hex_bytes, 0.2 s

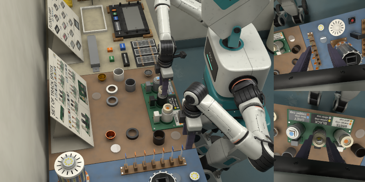R 123 1304 1209, 0 100 0, 18 0 -98, 44. L 187 1156 812, 0 100 0, 8 0 -100, 55. Base. Camera 1422, 0 74 68, 100 0 0

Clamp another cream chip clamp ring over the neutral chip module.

8007FE892800800800BB780080080080080080092A800800800
